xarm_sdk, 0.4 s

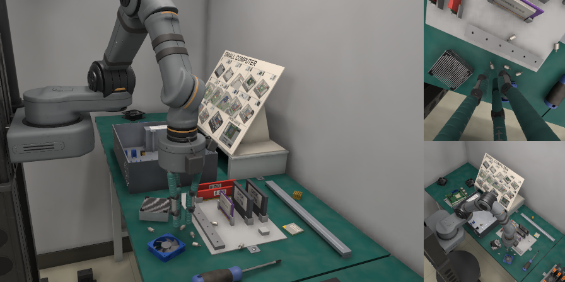R 318 -342 38, 1 0 -100, 92 -40 1, 18. Base. Camera 104 -1002 491, 37 86 -35, 93 -37 5
arm.set_servo_cartesian([317.5, -341.9, 38.3, 179.6, -0.2, 66.3])
arm.set_gripper_position(121)
base.move(0.0, 0.0, 0.0)

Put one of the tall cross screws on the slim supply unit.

arm.set_servo_cartesian([317.5, -337.7, 14.3, 179.6, -0.2, 69.4])
base.move(0.0, -0.1, 0.0)
